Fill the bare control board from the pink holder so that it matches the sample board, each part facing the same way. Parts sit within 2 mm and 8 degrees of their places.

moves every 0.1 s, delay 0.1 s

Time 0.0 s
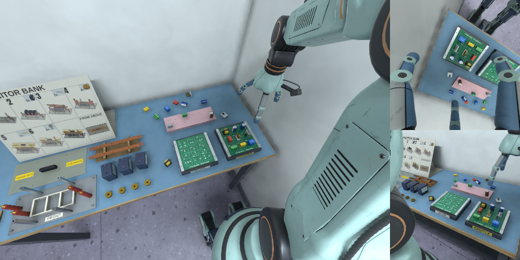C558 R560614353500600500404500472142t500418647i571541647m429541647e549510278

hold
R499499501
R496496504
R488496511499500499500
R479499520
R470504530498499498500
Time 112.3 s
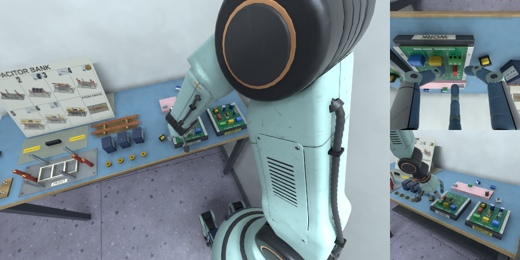C558 R483651348488589543403479516041t500471646i525515646m476514646e522520290

R490495483492492494500
R488496478490490493500
R484499471488486492500
R481503464485483491500
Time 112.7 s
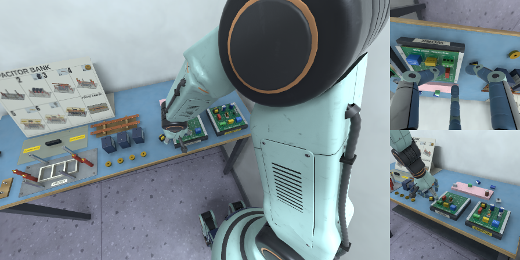C558 R479649341491594533401488507047t500468646i528516646m473516646e522519287

R479509461482481491500
R479514463483481492500
R484514473487486495500
R490512482491491497500
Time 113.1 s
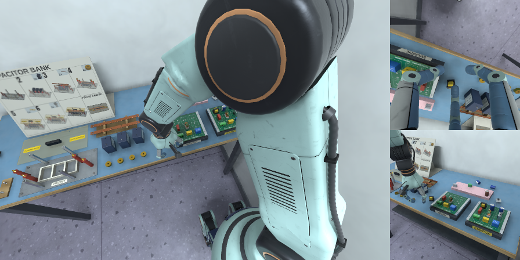C558 R471652325498600509402500482048t500468646i528516646m473516646e515521287

R496507491495495499500
R499503497
hold
hold
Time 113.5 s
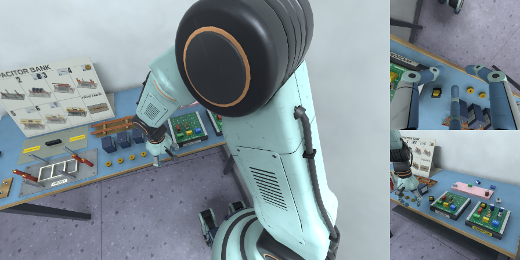C558 R468656320500600501404500473048t500468646i528516646m473516646e512524289

B501500500
B508500500
B523501500
B539501500
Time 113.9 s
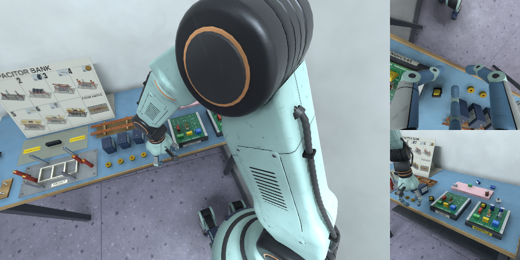C557 R468655320500600501404500473048t500468646i528516646m473516646e512524289

B549502500
B553502500
B550502500
B539501500
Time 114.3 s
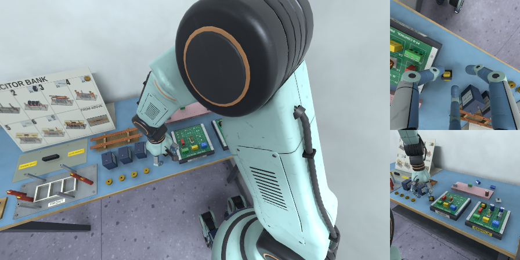C558 R468656320500600500404500474048t500468646i528516646m473516646e513524286

B523501500
R501499497500500500500
hold
hold
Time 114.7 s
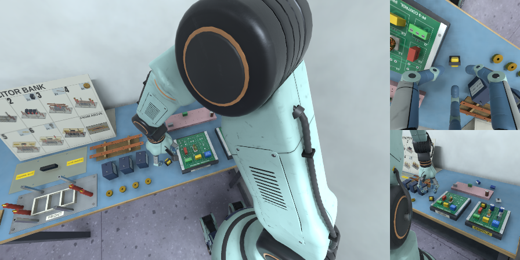C558 R468656320500600500404500474048t500468646i528516646m473516646e512524289

hold
hold
hold
hold
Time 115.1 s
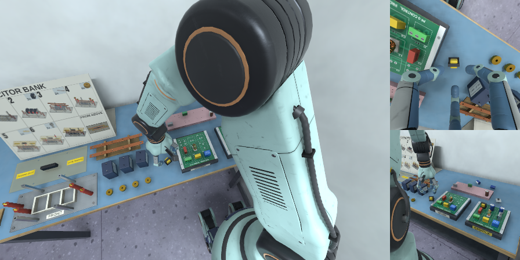C558 R468656320500600500404500473048t500468646i528516646m473516646e512524289

R500504500
R500507501
R500508501
R501507500
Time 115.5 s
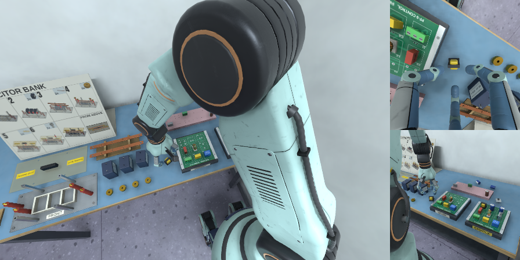C558 R468658320500600500404500473048t500468646i528516646m473516646e511525290

hold
R500502500
hold
hold
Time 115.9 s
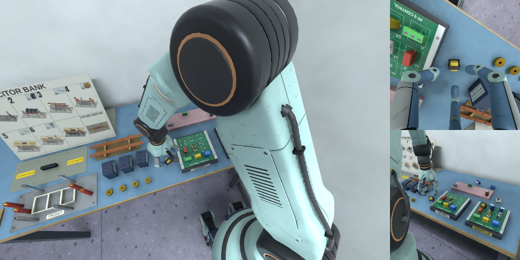C558 R468659320500600500404500474048t500468646i528516646m473516646e510526290

hold
R500503501
R500506501
R500509501
R500511501
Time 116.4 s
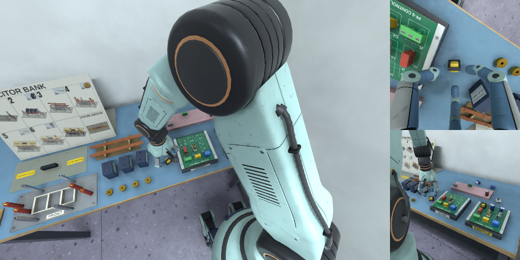C558 R468661320500600500404500473048t500468646i528516646m473516646e509527291

R501509501500501500500
R500506501
hold
hold
